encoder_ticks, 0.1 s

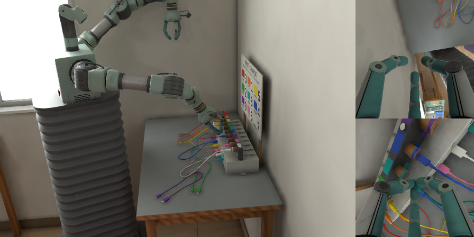R joints 84 34 -114 88 66 -71 -66, 643 -256 112, 52 -19 -83, -79 27 -55, 7, tips 0 -9 143, 11 5 144, -11 6 144. L joints 129 11 -132 44 -84 122 -110, 600 177 528, 0 0 -100, 0 -100 0, 30, tips 0 23 147, 20 -11 147, -20 -11 147. Torso joints 443. Camera -118 -1737 902, 32 86 -39, 93 -37 -7
3003,2435,751,3051,2802,1245,1299,7,0,-9,143,11,5,144,-11,6,144,3518,2168,551,2545,1092,3440,797,30,0,23,147,20,-11,147,-20,-11,147,443

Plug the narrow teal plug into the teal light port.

3002,2429,753,3032,2800,1253,1287,5,0,-10,143,-11,3,131,11,4,132,3518,2168,551,2545,1092,3440,797,31,0,23,147,20,-12,147,-20,-12,147,443
